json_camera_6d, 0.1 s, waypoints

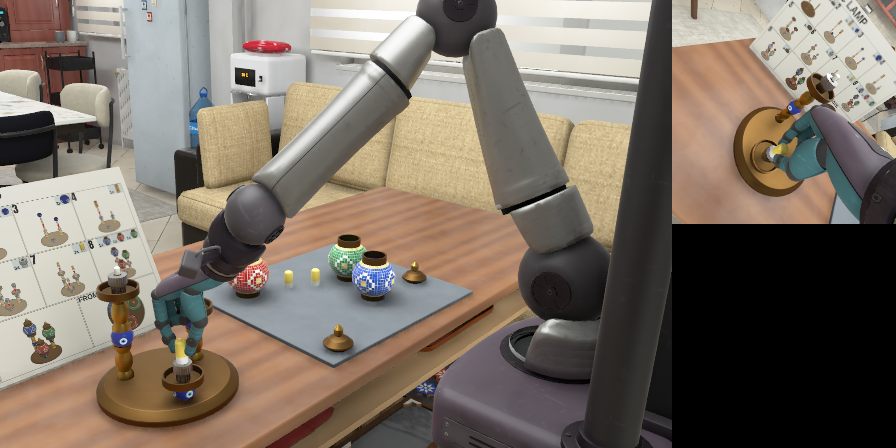R -216 171 952, -3 95 31, -91 -16 39, 3, tips 14 34 124, 16 59 125, 7 45 63, -10 42 56, -22 42 51. Base. Camera 566, 2 -95 -31
{"arm": {"position": [-0.216, 0.171, 0.952], "rotation": [-0.420, 0.273, -0.865, -0.907, -0.155, 0.391], "gripper": 0.003, "thumb": [0.014, 0.034, 0.124], "index": [0.016, 0.059, 0.125], "middle": [0.007, 0.045, 0.063], "ring": [-0.010, 0.042, 0.056], "little": [-0.022, 0.042, 0.051]}, "base": [0.000, 0.000, 0.000]}

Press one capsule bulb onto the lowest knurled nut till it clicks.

{"arm": {"position": [-0.216, 0.164, 0.950], "rotation": [-0.420, 0.275, -0.865, -0.907, -0.149, 0.393], "gripper": 0.000, "thumb": [0.020, 0.066, 0.109], "index": [0.022, 0.026, 0.109], "middle": [0.006, 0.045, 0.063], "ring": [-0.010, 0.042, 0.056], "little": [-0.021, 0.042, 0.051]}, "base": [0.000, 0.000, 0.000]}
